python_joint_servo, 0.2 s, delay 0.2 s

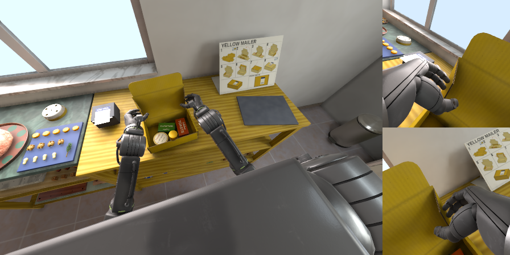R joints 1 12 -18 125 -10 -57 94, 525 -112 192, 63 62 -46, 70 -71 0, 30, tips 12 18 104, 18 64 104, 3 58 105, -10 57 102, -23 58 92. L joints 0 7 -26 126 -26 -63 102, 513 83 191, 69 -55 -47, -62 -78 0, 30, tips 13 -18 104, 17 -64 104, 3 -58 105, -10 -58 102, -24 -58 92. Torso joints 797. Base. Head -17 58. Camera 118 -20 633, 51 -15 -85, -29 -96 0
right.servo_j([0.010, 0.210, -0.320, 2.189, -0.180, -0.992, 1.649])
right.gripper.move(0.030)
right.move_thumb(0.012, 0.018, 0.104)
right.move_index(0.018, 0.064, 0.104)
right.move_middle(0.003, 0.058, 0.105)
right.move_ring(-0.010, 0.057, 0.102)
right.move_little(-0.023, 0.058, 0.092)
left.servo_j([0.006, 0.120, -0.452, 2.194, -0.457, -1.098, 1.786])
left.gripper.move(0.030)
left.move_thumb(0.013, -0.018, 0.104)
left.move_index(0.017, -0.064, 0.104)
left.move_middle(0.003, -0.058, 0.105)
left.move_ring(-0.010, -0.058, 0.102)
left.move_little(-0.024, -0.058, 0.092)
torso.move(0.797)
base.move(0.000, 0.000, 0.000)
head.move(-0.296, 1.013)

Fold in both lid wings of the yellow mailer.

right.servo_j([-0.009, 0.385, -0.218, 2.185, 0.066, -0.906, 1.609])
right.gripper.move(0.025)
right.move_thumb(0.012, 0.020, 0.105)
right.move_index(0.017, 0.058, 0.105)
right.move_ring(-0.010, 0.059, 0.102)
right.move_little(-0.023, 0.060, 0.092)
left.servo_j([-0.032, 0.284, -0.337, 2.249, -0.237, -1.033, 1.754])
left.gripper.move(0.026)
left.move_thumb(0.012, -0.020, 0.104)
left.move_index(0.018, -0.058, 0.104)
left.move_little(-0.024, -0.059, 0.092)
head.move(-0.298, 1.011)
